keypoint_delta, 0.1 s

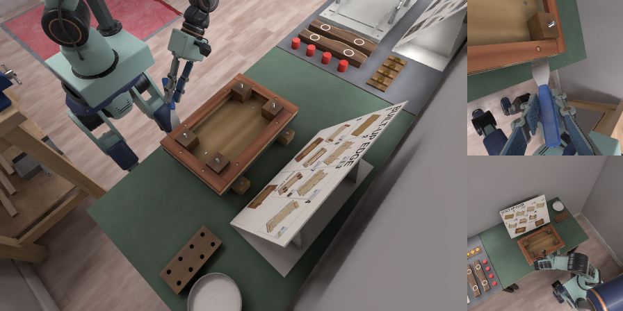R -217 586 547, -42 73 -53, -47 -68 -56, 25. Base. Camera 706, -4 87 49, 100 5 0

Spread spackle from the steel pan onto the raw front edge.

R516500520489483484513517512
